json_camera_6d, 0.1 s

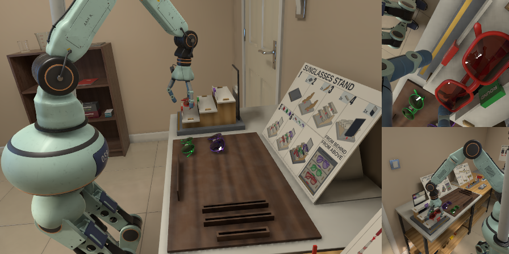R -42 -117 1183, -9 93 35, 99 6 10, 114, tips 0 -26 146, 75 40 144, -74 39 145. Base. Camera 473, -9 -91 -40
{"arm": {"position": [-0.042, -0.117, 1.183], "rotation": [-0.069, -0.360, 0.930, 0.994, 0.058, 0.097], "gripper": 0.114, "thumb": [0.000, -0.026, 0.146], "index": [0.075, 0.040, 0.144], "middle": [-0.074, 0.039, 0.145]}, "base": [0.000, 0.000, 0.000]}

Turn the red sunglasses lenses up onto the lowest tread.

{"arm": {"position": [-0.037, -0.115, 1.184], "rotation": [-0.068, -0.360, 0.930, 0.994, 0.058, 0.094], "gripper": 0.099, "thumb": [0.000, -0.026, 0.146], "index": [0.064, 0.039, 0.148], "middle": [-0.062, 0.037, 0.149]}, "base": [0.000, 0.000, 0.000]}
